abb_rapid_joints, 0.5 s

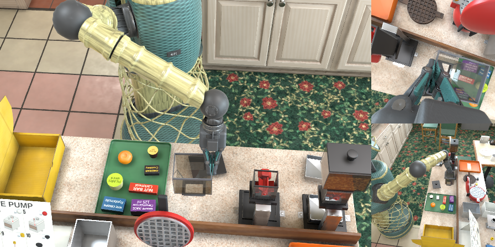R joints 139 18 44 96 114 62 -99, 819 -74 244, 33 -15 -93, -39 -92 1, 3. Torso joints 513. Camera 1559 -380 1555, -57 17 -80, 33 94 -3
MoveAbsJ [138.7,18.3,43.7,95.9,114.5,62.3,-99.3], vmax, fine, tool0;
g_MoveTo 2.7;
Set_torso [513.4];

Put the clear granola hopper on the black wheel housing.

MoveAbsJ [138.8,11.8,48.8,81.3,121.2,71.5,-105.6], vmax, fine, tool0;
g_MoveTo 0.0;
Set_torso [512.0];
